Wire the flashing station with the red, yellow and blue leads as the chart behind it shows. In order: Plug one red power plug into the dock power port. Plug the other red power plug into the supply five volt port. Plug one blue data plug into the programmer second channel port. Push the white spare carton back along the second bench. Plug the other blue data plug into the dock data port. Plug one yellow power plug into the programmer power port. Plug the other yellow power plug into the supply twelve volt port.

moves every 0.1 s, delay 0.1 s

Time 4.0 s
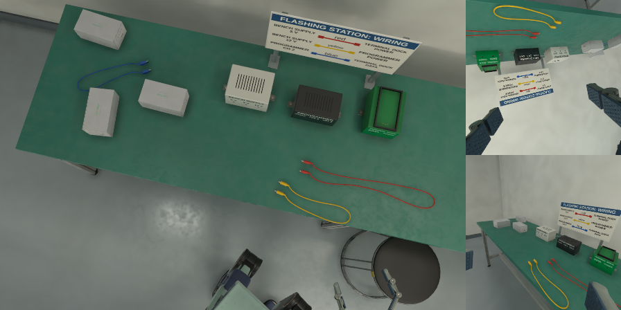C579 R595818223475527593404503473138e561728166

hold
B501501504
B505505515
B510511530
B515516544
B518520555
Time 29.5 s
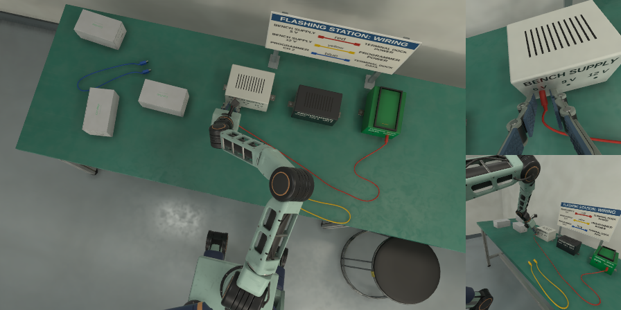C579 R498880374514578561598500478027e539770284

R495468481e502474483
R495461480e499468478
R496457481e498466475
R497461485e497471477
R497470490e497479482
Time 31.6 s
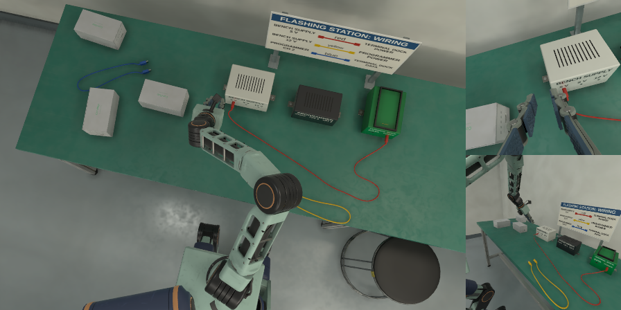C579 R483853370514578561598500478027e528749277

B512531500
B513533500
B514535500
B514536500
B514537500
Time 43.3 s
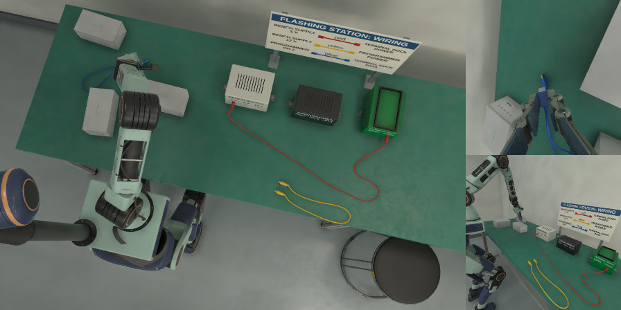C579 R408868412493589545530545416016e443743326

R499494498486500490500
R499493498488501486500
R500493499491501484500
R501494500494502483500
R502494500495503482500
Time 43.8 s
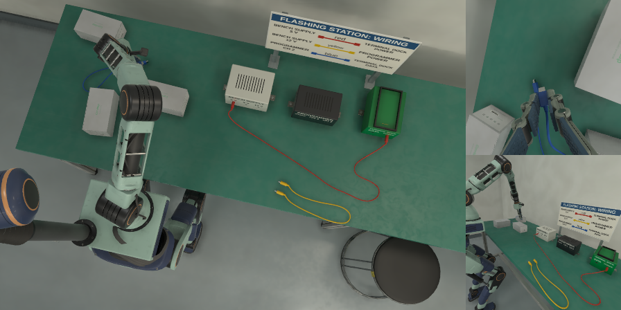C579 R407864411511597523536518408016e440748333

R501493500497503481500
R501493501499502481500
R501493500500502482500
R501493500501502482500
R500490501502502485500
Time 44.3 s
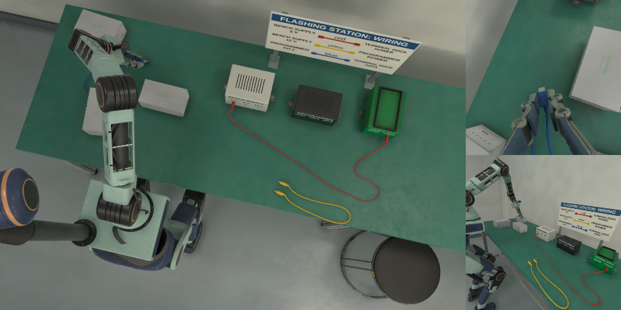C579 R408860412547587518535501406016e421752342

R500487501502501490500
R501489501501500495500
R501494501500500498500
hold
hold
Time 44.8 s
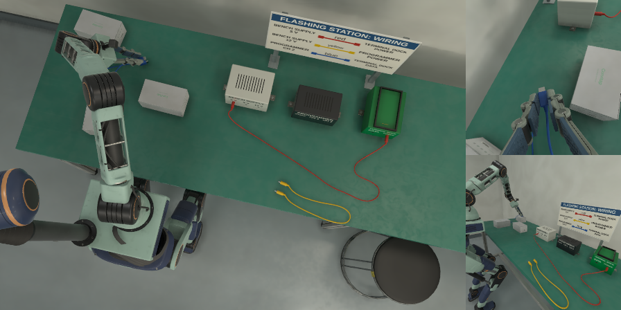C579 R409856412558579519533498406016e416752342

hold
hold
B500497500
B500490500
B501482500
B501477500
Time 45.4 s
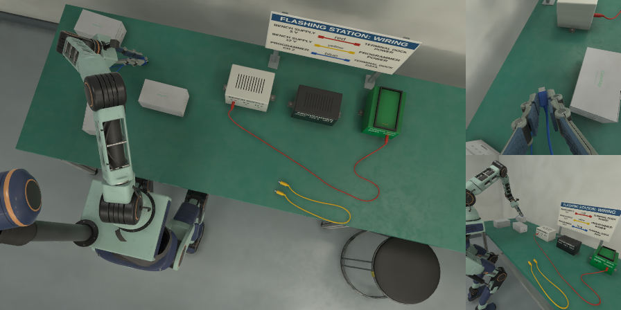C579 R412856411558579519533498406016e420752341

R500500500 B501478501
B500484501
B500493500
hold
hold
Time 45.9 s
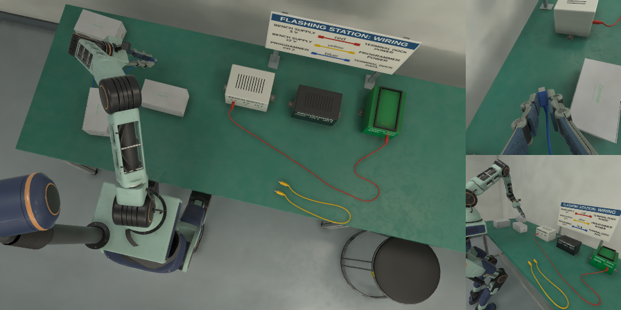C579 R419856410558579519533498406016e427752340

hold
hold
hold
R508497498
R518495496
R530492493500499500500
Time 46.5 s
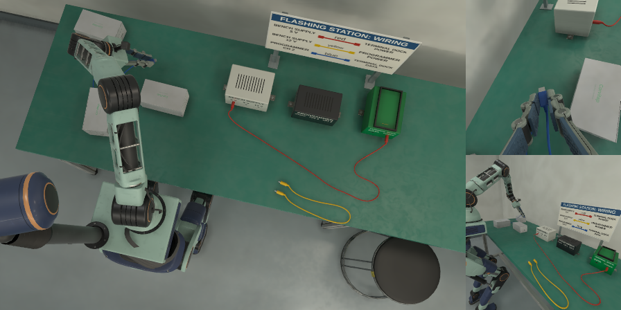C579 R421855410558579519533498406016e428750339

R539491491500497500500
R546491489500496500500
R551493488500495500500
R552495488500493500500
R551497487500492499500
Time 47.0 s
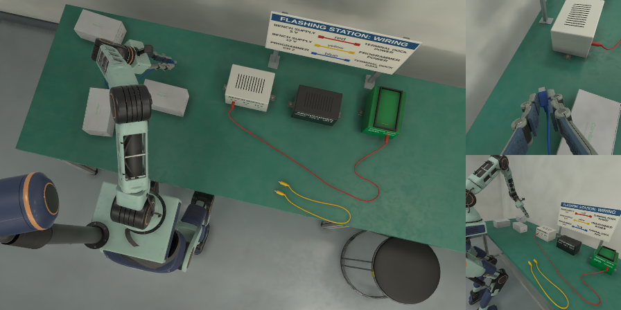C579 R444851405556579524540499409016e440740326

R551499483500492499500
R548500479500491500500
R543500471500490500500
R537500463500490500500
R530500458500490500500
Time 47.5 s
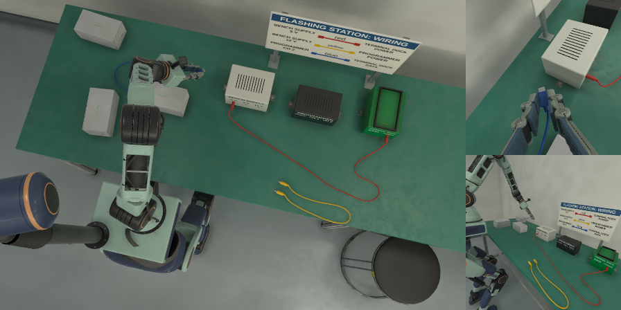C579 R468851395552579532554499416016e446732312

R528500456500490500500
R532500460500490499500
R540500466499489499500
R546501475499489500500
R549501480499489500500e522501481
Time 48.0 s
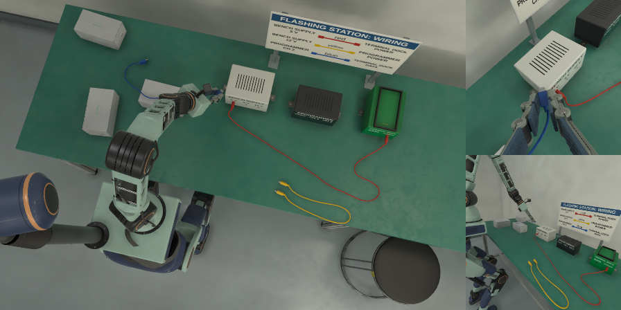C579 R486851375545578543570499429016e444724293

R550501483500489500500e532505479
R551500484500489500500e538508477
R551500486500488500500e542511472
R552500487500489499500
R553500486500489499500
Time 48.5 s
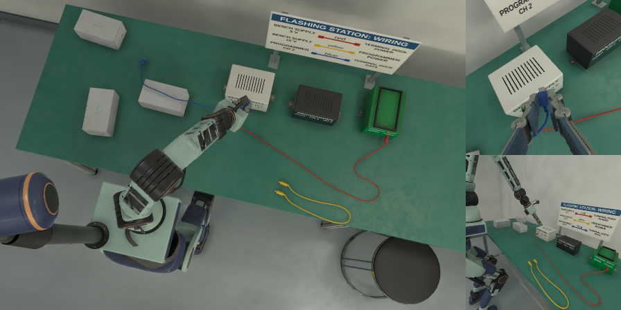C579 R513851366533579551584500445016e461727282

R552501486500489500500
R551503486501490500500
R550506486501491500500
R551509486501491500500
R550513487500491500500
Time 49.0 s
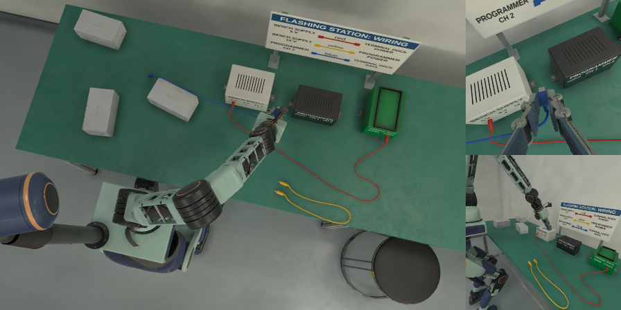C579 R541852360522579557593501463016e482740267

R548518488500492499500
R546520488501494499500
R543521488501495500500
R540521489500495500500
R531517493500497499500
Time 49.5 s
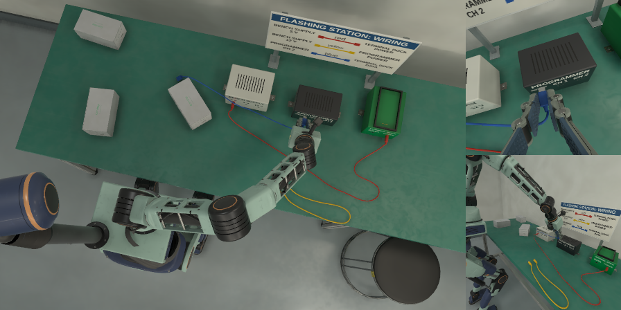C579 R566862353513578561597502477016e500760262

R521511495
R510505497
hold
R500500500
hold
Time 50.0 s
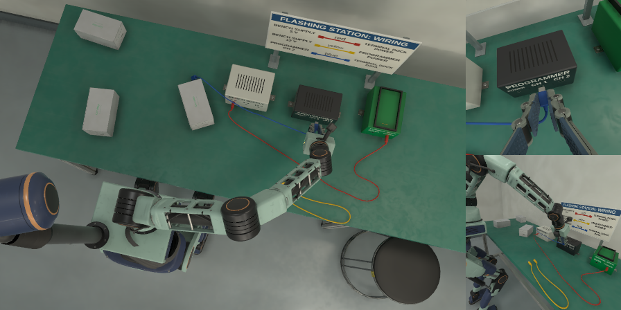C579 R576867351512578561598501479016e506769262

R500500500500499500500
R502500500
R508502498
R515504495
R525506492
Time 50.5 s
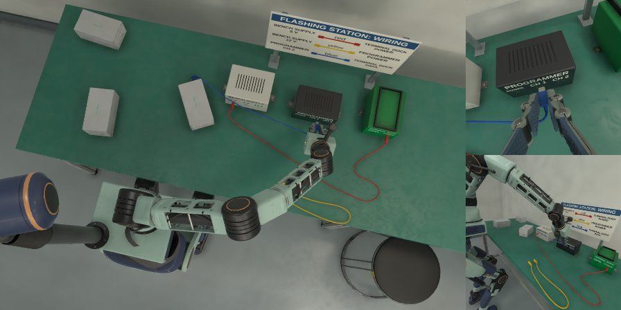C579 R578868351512578561598501480016e506770262

R532508490
R535509489499500499500
R534508490
R527506492
R519505494
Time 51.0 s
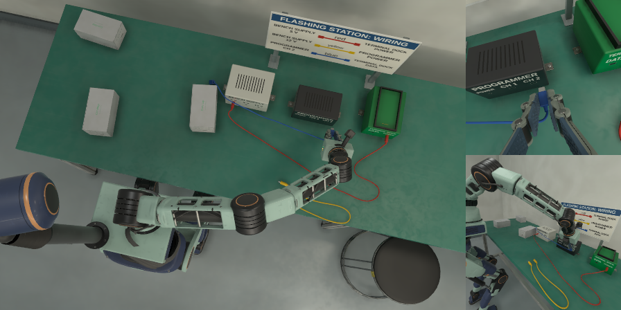C579 R594872346511579560598501481016e512784267

R510502497
hold
hold
hold
hold
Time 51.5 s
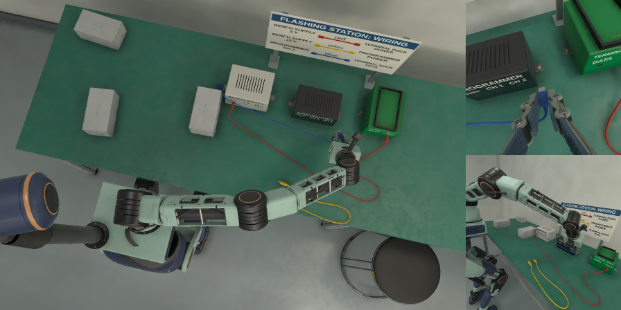C579 R599873344512579560598500480016e514789269

R494504503
R487509506
R480513510
R477515512499500500500
R482513515
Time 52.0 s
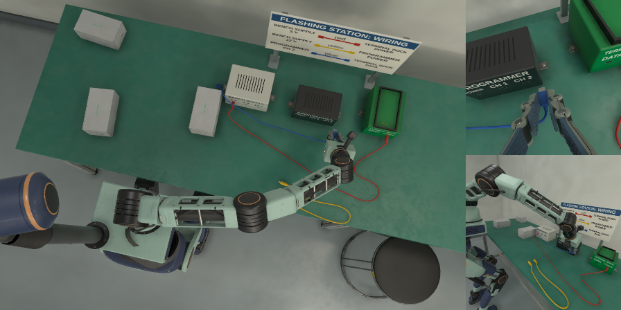C579 R594876346512579560598500480016e513786267

R490508517500500500500
R496505515
R499502511
R501500508
R502500508
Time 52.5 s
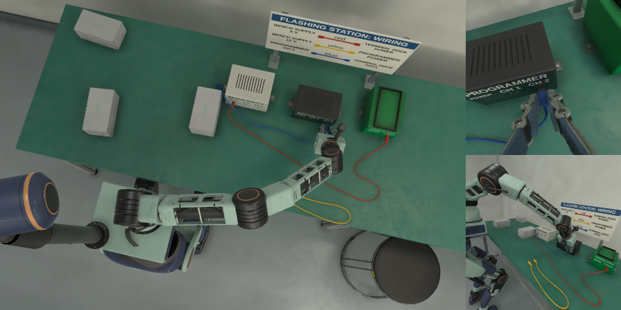C579 R589881354512579560598500480016e513785270

R502500510
R503499512
R504500514
R504500515
hold
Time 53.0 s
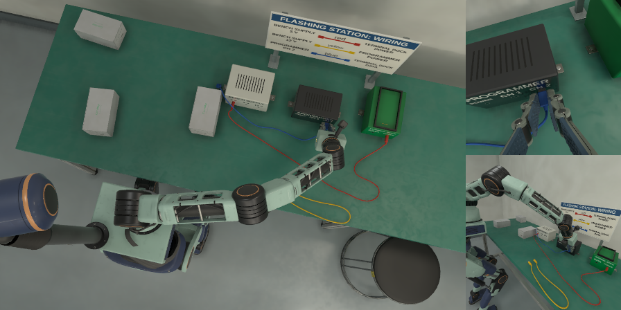C579 R589880356511580559598501480016e513786274

hold
R502500505
R500500500
R500500499
hold
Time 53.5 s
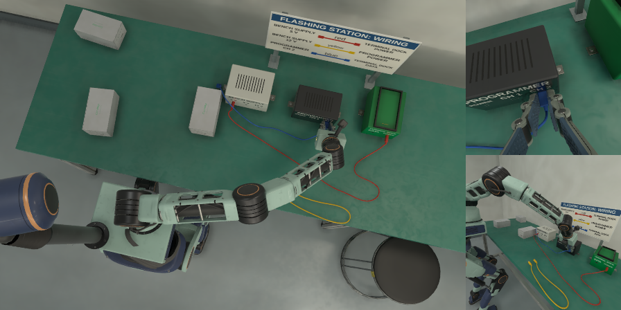C579 R589881357512579559598500480016e513786273

hold
hold
R500499499
hold
hold
R500499498500500500513
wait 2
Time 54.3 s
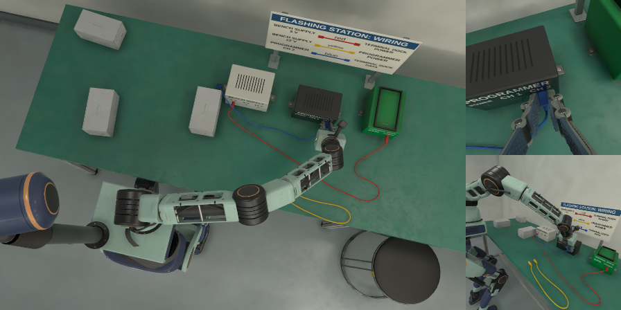C579 R589880356513579560598500480019e513786272

hold
hold
hold
R499497498
R498491493
R493481489
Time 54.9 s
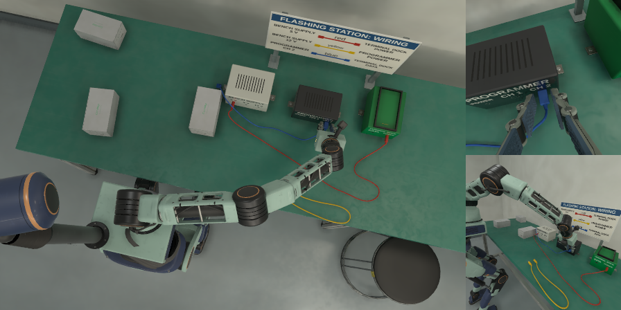C579 R589879355512579560598500480029e513785272

R484474488
R474470493
R464472501
R456477507499499501500
R452482510
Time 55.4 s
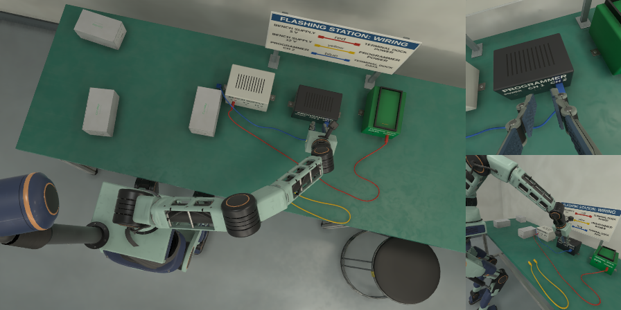C579 R573864353513579560598499480029e504765264

R451487511499499501540
R451492511499499501540
R451495511499499501540
R449496512499499501540
R449498511499499501540
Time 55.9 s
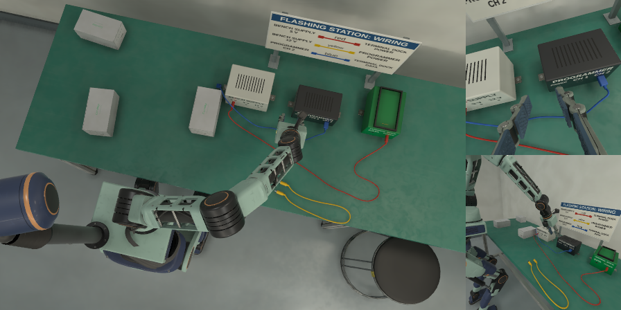C579 R546860358512580558598499480060e492749264

R449499512499499501540
R449500512499499501540
R450500512499498501531
R450501511
R450502511499499501500
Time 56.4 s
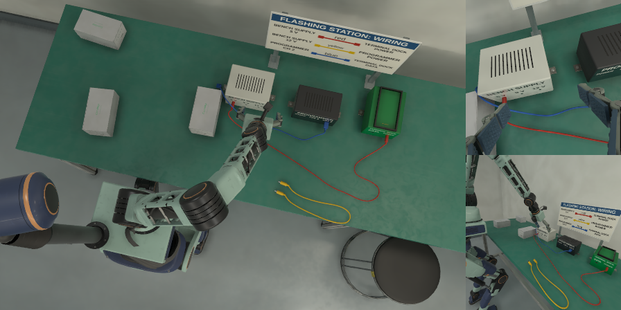C579 R522859363511581557598500482120e484741268

R449503512498499501500
R450503512
R450504511
R450505511
R451506511
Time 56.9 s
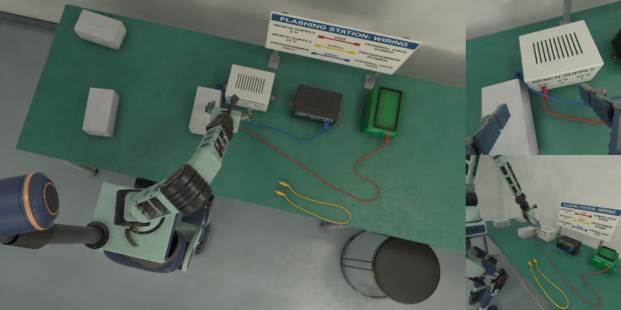C579 R491861369510582556598500482119e472733278

R455507511499499500500
R462506509
R472505507
R483503503
R493502501
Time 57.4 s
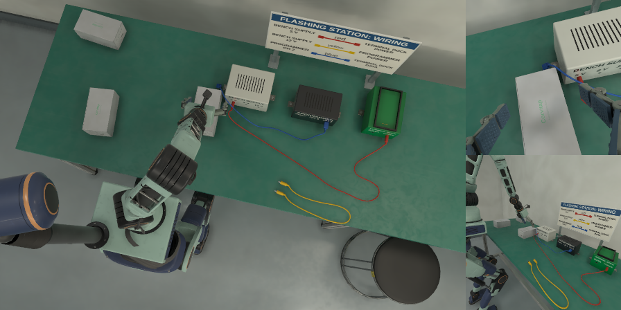C579 R474864373510583555599499483119e466731287

hold
hold
hold
R499509501
R499519502500500501500
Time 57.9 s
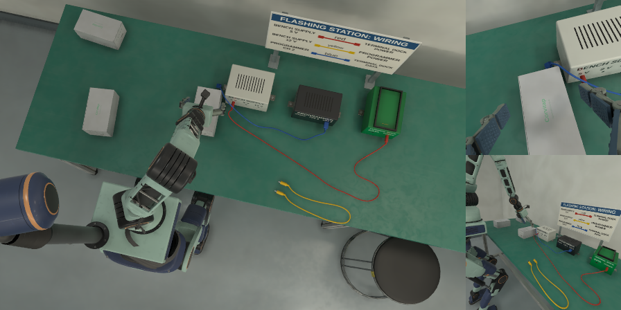C579 R473865373510583555599499483119e466731288

R499528502
R500530501
R500527501
R500519501
R500510500
